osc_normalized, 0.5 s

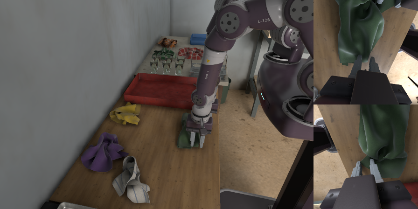R 324 -94 793, 1 0 -100, 100 4 1, 27. L 341 55 799, 1 -1 -100, -100 -3 -1, 25. Base. Camera 319 734 1419, 22 -81 -55, -97 -26 -2

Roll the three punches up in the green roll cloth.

[0.012, 0.000, 0.000, 0.000, 0.000, 0.000, 0.67, 0.000, 0.000, 0.000, 0.000, 0.000, 0.000, 0.47, 0.000, 0.000, 0.000]
